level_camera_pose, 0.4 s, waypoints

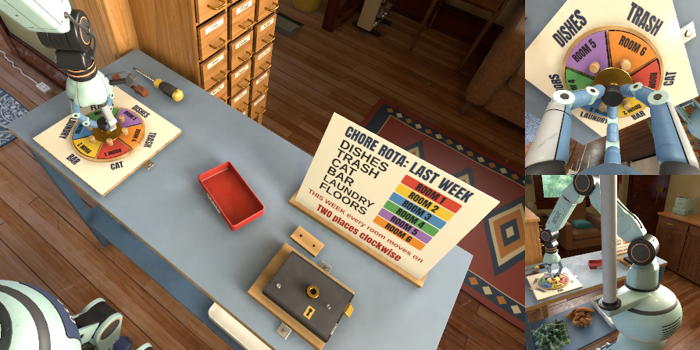R -340 664 590, -1 100 0, -21 0 -98, 26, tips 0 -21 146, 18 10 146, -18 11 147. Base. Camera 724, 7 83 56, 100 -8 0
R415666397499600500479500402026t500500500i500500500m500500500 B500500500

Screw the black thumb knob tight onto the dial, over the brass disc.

R415667397499600500479500402011t500514494i480491490m520488488 B499501500
